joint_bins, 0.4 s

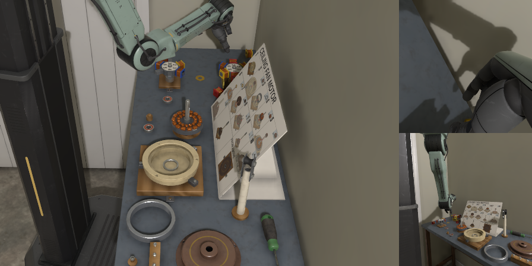R joints -53 15 87 25 -67 -73, 386 526 98, 35 16 -92, -42 91 0, 25, tips 19 26 149, 20 87 150, 8 53 89, -13 48 80. Torso joints 772. Base. Camera 506 -1028 1019, -9 74 -66, 98 17 5

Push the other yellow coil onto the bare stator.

118 154 69 94 202 138 55 128 128 128 128 128 128 128 127 129 128 128 128 128 128 128 128
